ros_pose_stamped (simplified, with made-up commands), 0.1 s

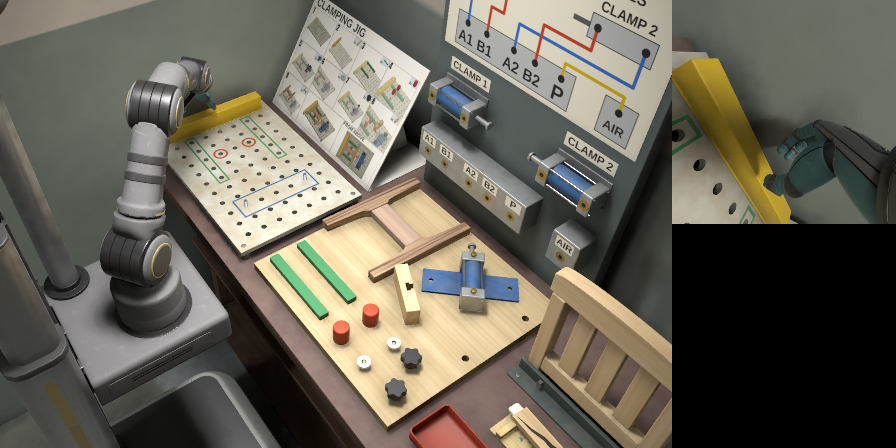R 427 450 105, 45 3 -89, 1 100 4, 32, tips 13 20 105, 18 65 106, 3 65 105. Base. Camera -107 -867 1078, 40 57 -71, 82 -57 0
pose: {position: {x: 0.4274, y: 0.4498, z: 0.1053}, orientation: {x: 0.009, y: 0.973, z: 0.019, w: 0.229}}
gripper: {position: 0.0321}
thumb: {thumb_x: 0.0130, thumb_y: 0.0203, thumb_z: 0.1046}
index: {index_x: 0.0180, index_y: 0.0648, index_z: 0.1055}
middle: {middle_x: 0.0033, middle_y: 0.0651, middle_z: 0.1051}
base: {forward: 0.0000, left: 0.0000, turn_left: 0.000}

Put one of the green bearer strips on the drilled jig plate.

pose: {position: {x: 0.4244, y: 0.4121, z: 0.1048}, orientation: {x: 0.057, y: 0.976, z: 0.008, w: 0.209}}
gripper: {position: 0.0347}
thumb: {thumb_x: 0.0130, thumb_y: 0.0154, thumb_z: 0.1046}
index: {index_x: 0.0180, index_y: 0.0629, index_z: 0.1055}
middle: {middle_x: 0.0033, middle_y: 0.0631, middle_z: 0.1051}
base: {forward: -0.0001, left: -0.0001, turn_left: 0.000}
